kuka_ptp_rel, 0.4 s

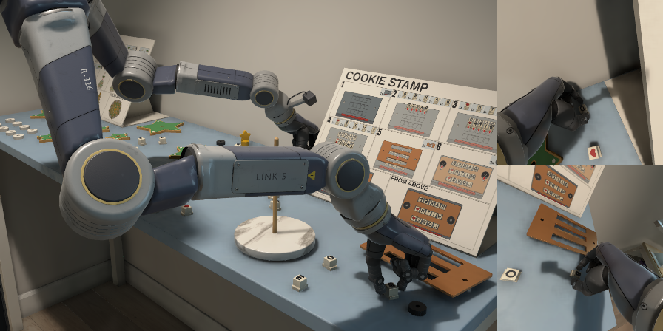R joints 65 41 -80 72 35 -46 9, 560 -336 21, 1 0 -100, 100 -1 1, 10, tips 15 28 124, 15 63 126, 6 44 74, -10 40 66, -22 39 60. L joints 24 41 -53 52 7 -49 66, 665 220 20, 14 -22 -97, -82 -57 1, 12, tips 15 -28 124, 16 -67 125, 6 -43 74, -10 -40 66, -22 -39 60. Torso joints 699. Base. Camera 143 -948 473, 27 90 -34, 96 -29 0

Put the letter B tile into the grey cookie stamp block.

R: GRIP(0.0)
R: SET_thumb({thumb_x 0.1, thumb_y 3.3, thumb_z 0.0})
R: SET_index({index_x 1.1, index_y -5.3, index_z 0.1})
L: PTP_REL {A1 -0.05, A2 0.00, A3 0.01, A4 -0.07, A5 -0.02, A6 0.05, A7 0.04}
L: GRIP(4.4)
L: SET_thumb({thumb_x 0.2, thumb_y -5.0, thumb_z 0.0})
L: SET_index({index_x 0.2, index_y 4.5, index_z 0.1})
